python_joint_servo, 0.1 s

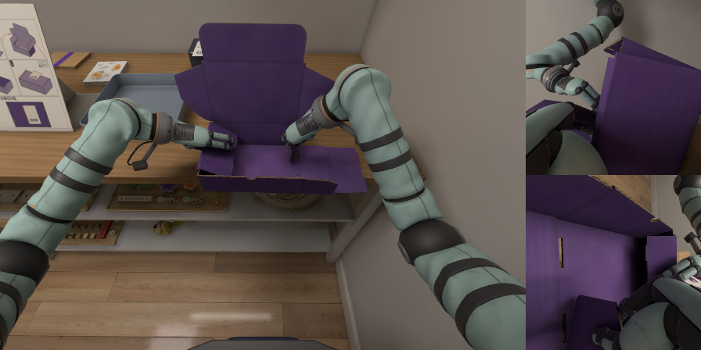R joints 58 19 -11 92 93 -116 -42, 592 -74 892, 55 3 -84, -33 93 -18, 0, tips 20 35 103, 17 44 105, 4 35 102. L joints 48 41 -18 96 110 -76 -53, 578 116 888, 47 -32 -82, 18 95 -27, 66, tips 12 0 104, 18 -77 105, 3 -79 105. Torso joints 176. Base. Head 0 40. Camera 188 1 1284, 61 0 -79, 0 -100 0
right.servo_j([1.006, 0.339, -0.194, 1.607, 1.630, -2.020, -0.740])
right.gripper.move(0.000)
right.move_thumb(0.020, 0.035, 0.103)
right.move_index(0.017, 0.044, 0.105)
right.move_middle(0.004, 0.035, 0.102)
left.servo_j([0.839, 0.714, -0.317, 1.671, 1.916, -1.326, -0.922])
left.gripper.move(0.066)
left.move_thumb(0.012, 0.000, 0.104)
left.move_index(0.018, -0.077, 0.105)
left.move_middle(0.003, -0.079, 0.105)
torso.move(0.176)
base.move(0.000, 0.000, 0.000)
head.move(0.002, 0.699)

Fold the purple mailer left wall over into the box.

right.servo_j([1.006, 0.338, -0.193, 1.607, 1.630, -2.019, -0.742])
right.move_thumb(0.016, 0.067, 0.082)
right.move_index(0.015, 0.019, 0.090)
right.move_middle(0.005, 0.028, 0.097)
left.servo_j([0.849, 0.724, -0.339, 1.681, 1.881, -1.327, -0.881])
left.gripper.move(0.061)
left.move_thumb(0.013, -0.004, 0.104)
left.move_index(0.018, -0.076, 0.105)
left.move_middle(0.003, -0.075, 0.105)
